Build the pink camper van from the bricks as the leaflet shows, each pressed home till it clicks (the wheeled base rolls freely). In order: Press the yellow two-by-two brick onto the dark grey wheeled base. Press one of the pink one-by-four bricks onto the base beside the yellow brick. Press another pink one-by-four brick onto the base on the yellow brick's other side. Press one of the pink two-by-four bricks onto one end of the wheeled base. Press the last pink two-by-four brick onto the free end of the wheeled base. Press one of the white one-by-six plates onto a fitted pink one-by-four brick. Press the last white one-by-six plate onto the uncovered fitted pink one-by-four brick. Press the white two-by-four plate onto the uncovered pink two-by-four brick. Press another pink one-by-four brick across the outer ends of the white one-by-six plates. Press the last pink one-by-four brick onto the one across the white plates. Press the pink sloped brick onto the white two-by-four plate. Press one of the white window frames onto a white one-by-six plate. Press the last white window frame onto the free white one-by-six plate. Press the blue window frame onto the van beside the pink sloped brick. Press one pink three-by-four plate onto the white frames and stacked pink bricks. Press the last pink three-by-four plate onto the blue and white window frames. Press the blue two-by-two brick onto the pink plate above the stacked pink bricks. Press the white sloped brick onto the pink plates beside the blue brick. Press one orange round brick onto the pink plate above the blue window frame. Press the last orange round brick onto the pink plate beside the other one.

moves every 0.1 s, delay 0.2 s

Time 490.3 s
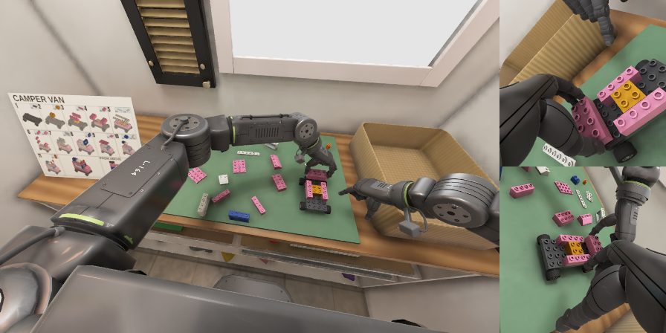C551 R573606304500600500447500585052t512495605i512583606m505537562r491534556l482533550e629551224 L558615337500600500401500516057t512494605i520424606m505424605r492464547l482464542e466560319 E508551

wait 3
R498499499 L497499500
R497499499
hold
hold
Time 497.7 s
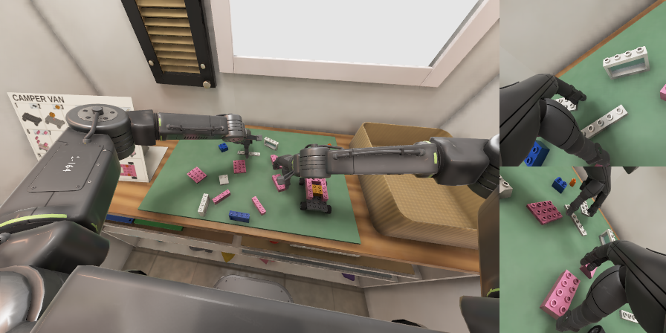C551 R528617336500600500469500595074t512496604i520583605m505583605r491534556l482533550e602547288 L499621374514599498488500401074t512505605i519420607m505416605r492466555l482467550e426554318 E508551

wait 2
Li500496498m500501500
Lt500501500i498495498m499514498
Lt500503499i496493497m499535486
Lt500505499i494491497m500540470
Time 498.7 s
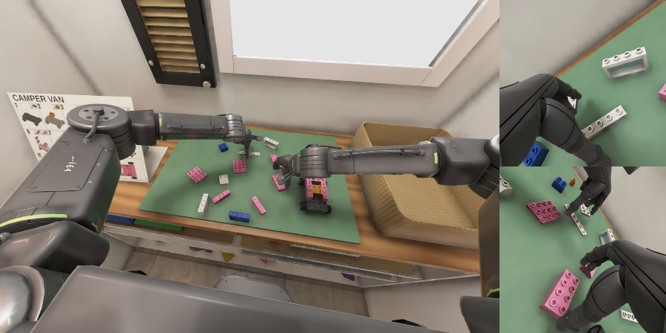C551 R528617336500600500469500595074t512496604i520583605m505583605r491534556l482533550e602547288 L499621374514599498488500401060t512510603i513412604m505461571r492466555l482467550e426554318 E508551

Lm500500498
R500504499 Lt500491500i500505501
R499511500501501500500 Lt500487497i500510498
R499517500 Lt500485490i500511495
R499520500 Lt500487487i500512488
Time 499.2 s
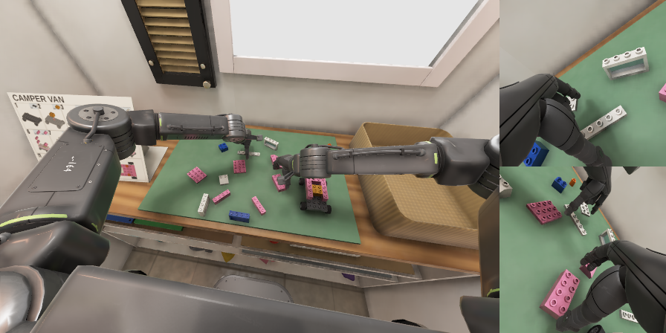C551 R528617336500600500469500595074t512496604i520583605m505583605r491534556l482533550e602547288 L499621374514599498488500401058t512509604i513412604m505463562r492466555l482467550e426554318 E508551

R500518499t500503500i500497500m500499500 Lt500489490i500511489
R500514499t500513501i500493501m500493500r500500499l500500499 Lt501489495i501510492
R500508499t500502500i500498500m500497500r500501500l501500500 Lt501490498i501510497
R500504499t500504500i500496500m500495500r500501500 Lt502490499i501510499
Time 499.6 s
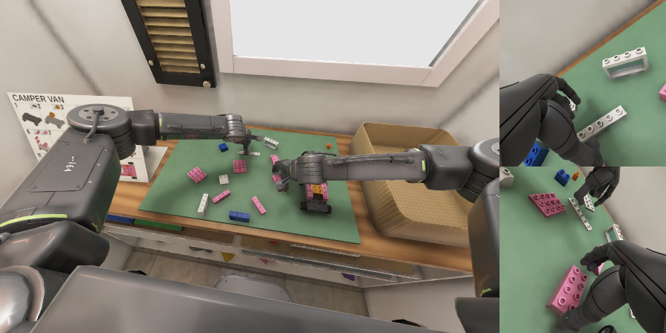C551 R528624336500600500470500595073t512496604i520582605m505583605r491534556l482533550e601551289 L499621374514599498488499401031t513490592i513430594m505463562r492466555l482467550e426554318 E508551

Rt500497499m500495500 Lt500496500i500502500
Ri500496500r500499500 Lt500493498i501508497m500500498r500500499l500500499
Ri500496500m500495500 Lt499503500i500504500m500501500r500500501l500500501
Ri500496500m500501500 Lt500501500m500500501
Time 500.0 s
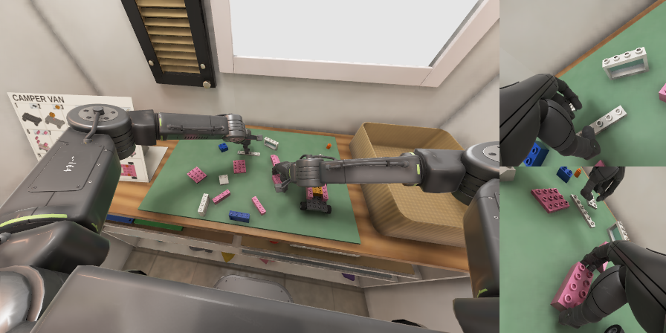C551 R528626336500600501470500595062t513502605i520577605m505577605r492534555l483533550e601553289 L499621374514599498488500401015t514479590i514440591m505463562r492466555l482467550e426554318 E508551

Ri500496500 Lt501500501m500500501l500500501
Rt500504501i501500500m500499500
Rt501523500i500491500m500489499r500501499l500500499 Lt501490497i502511496m500500498r500500498l500500498
Rt503541493i499482498m500480496r500500497l500500498 Lt500499500i500501500m500499500r499500500l500500499
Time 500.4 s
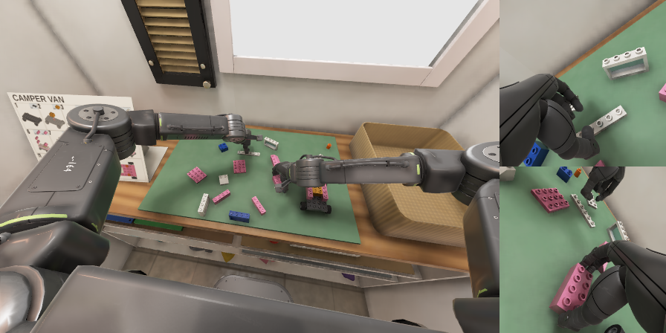C551 R528626336500600501470500595062t512499604i520573605m505575605r492533555l483533550e601553289 L499621374514599498488500401013t514479590i514444591m505464562r492466556l482467551e426554318 E508551

Rt504550486i498474496m500476494 Li500498501m500500501
Rl501500498 Lm500500501r500500501
R499495499i497473495m499475493r500500498l501500498
R499486499r500500498e500488501
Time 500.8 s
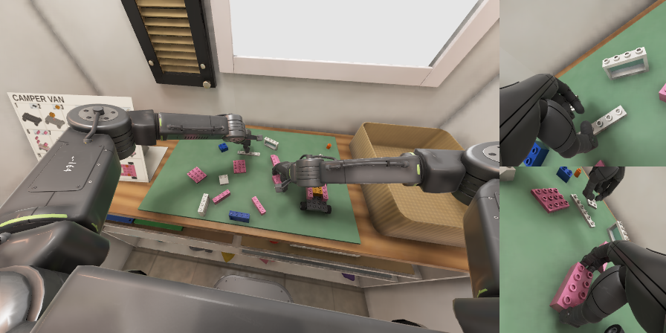C551 R528626336500600501470500595057t513504605i520573605m505574605r492533553l482533548e601553289 L499621374514599498488500401007t515475590i515447591m505463562r491466555l482467550e426554318 E508551

R500473498r500500498l500500498
R501461497500499500500
R507456491500492500500r500500498l500500498
R517459481499480500500
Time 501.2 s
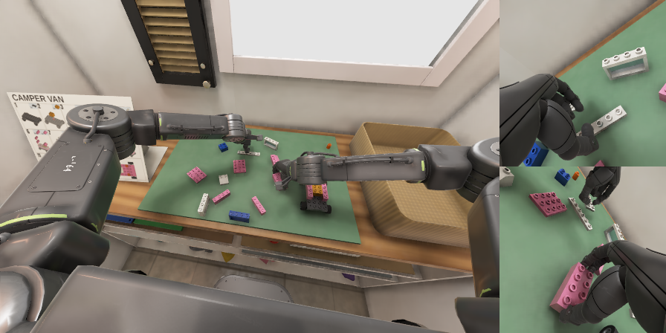C551 R528622336500600501470499595057t513504605i519573605m504573605r492533551l483533546e601550289 L499621374514599498488499401010t514477591i515444592m505463562r492466556l482467550e426554318 E508551

R526469473499469500500e534471461
R531479468499463500500r500501498l500501499e534475456
R532488466500461500500e530480456
R531494466500460500500e529496457
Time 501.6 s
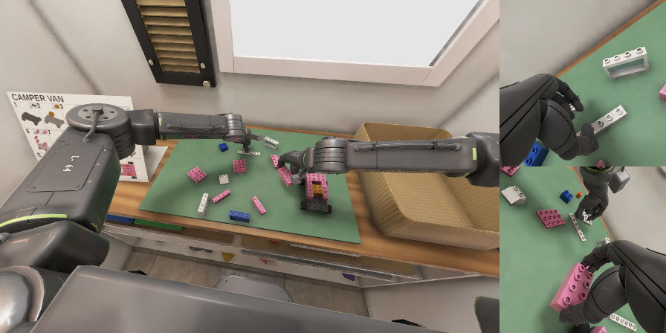C551 R532608331501600500453500588057t513504605i519573605m504573605r492533549l482533545e609540281 L499621374514599498488499401010t514477591i515444592m505463562r492466556l482467550e426554318 E508551

R531499467500460501500e526509459
R531503467500461501500e523518462
R529509468500463501500
R526514471499466501500
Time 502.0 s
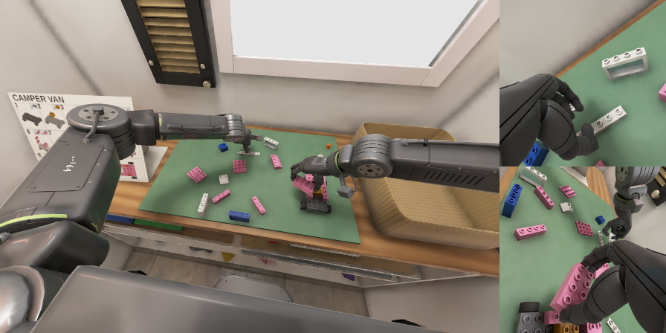C551 R543606320501600501418501558057t513504605i519573605m504573605r492534548l482534544e619537266 L499621375514599498488500401010t514477591i515444592m505463562r492466556l482467550e426554319 E508551

R519519477499474500500
R512522486499484500500
R505520493
R502513497
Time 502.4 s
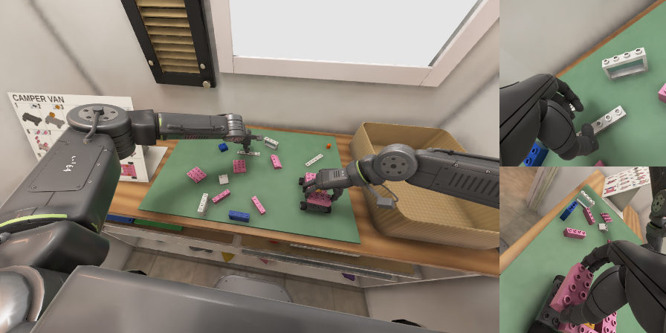C551 R552610311500600501402500522057t513504605i519573605m504573605r492534548l482534544e624544256 L499621375514599498488500401010t514477591i515444592m505463562r492466556l482467550e426554319 E508551

R500505498500499500500
R499501499
hold
hold
